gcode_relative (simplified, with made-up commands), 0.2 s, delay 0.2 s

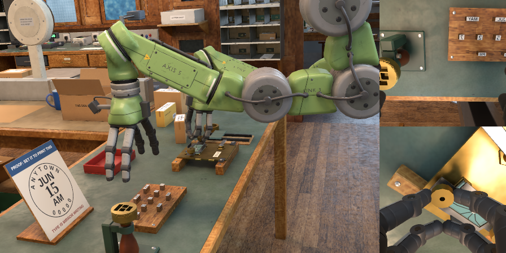R 517 -218 66, 16 15 -98, -68 73 0, 18, tips 19 -17 147, 18 17 147, -18 6 142, -18 -7 142. L 483 285 185, 0 0 -100, 0 -100 0, 126, tips 18 74 147, 18 -74 147, -18 -74 147, -18 74 147. Base. Camera 54 1066 535, 34 -89 -30, -94 -33 -7

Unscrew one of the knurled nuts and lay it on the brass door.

T1 G91 G1 X-7.4 Y0.5 Z0.1 A0.1 B0.1 C25.3 S3.7
